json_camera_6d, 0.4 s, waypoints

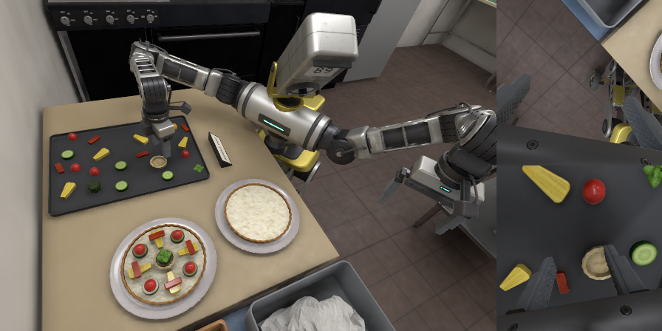R -270 -57 847, -14 66 74, 63 64 -45, 57. L 345 98 572, -14 66 74, -83 -48 27, 110. Base. Camera 675, 14 -66 -74
{"right": {"position": [-0.270, -0.057, 0.847], "rotation": [0.765, -0.404, 0.502, 0.629, 0.636, -0.447], "gripper": 0.057}, "left": {"position": [0.345, 0.098, 0.572], "rotation": [-0.537, 0.578, -0.615, -0.832, -0.483, 0.273], "gripper": 0.110}, "base": [0.000, 0.000, 0.000]}

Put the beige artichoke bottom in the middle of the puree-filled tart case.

{"right": {"position": [-0.271, -0.054, 0.843], "rotation": [0.807, -0.358, 0.470, 0.574, 0.663, -0.480], "gripper": 0.057}, "left": {"position": [0.345, 0.098, 0.572], "rotation": [-0.537, 0.578, -0.615, -0.832, -0.483, 0.273], "gripper": 0.110}, "base": [0.000, 0.000, 0.000]}
